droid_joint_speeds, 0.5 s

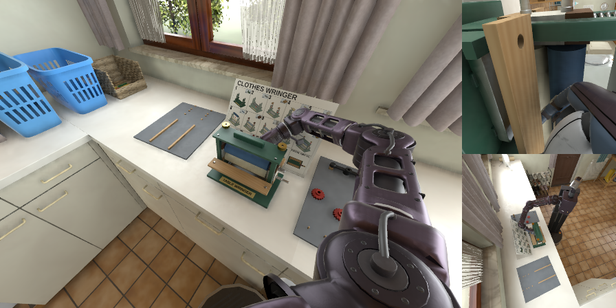R joints 70 70 -87 67 151 -74 -157, 488 -342 100, 59 39 -71, -50 87 7, 25, tips 13 14 104, 13 65 105, 5 37 53, -9 35 47, -18 35 43. Torso joints 776. Base. Head -28 46. Camera 122 -42 564, 61 -32 -72, -47 -88 0

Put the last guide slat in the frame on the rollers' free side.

[-0.02, -0.02, 0.00, -0.01, -0.01, -0.01, -0.02, 0.88, 0.000, 0.000, 0.000, 0.000, 0.000, 0.000, 0.000, 0.000, 0.000, 0.000, 0.000, 0.000, 0.000, 0.000, 0.000, 0.000, 0.000, 0.000, 0.000, 0.00, 0.00]
